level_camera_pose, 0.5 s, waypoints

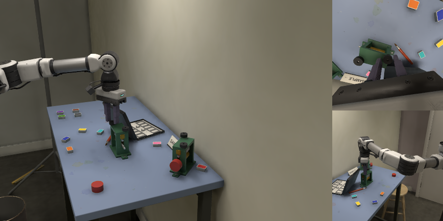R -203 482 1191, 0 100 -1, -81 0 59, 32. Base. Camera 603, 0 35 94, 100 0 0
R449621548500600499419500559032 B500500500

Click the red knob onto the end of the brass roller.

R447614530491598483411500545032
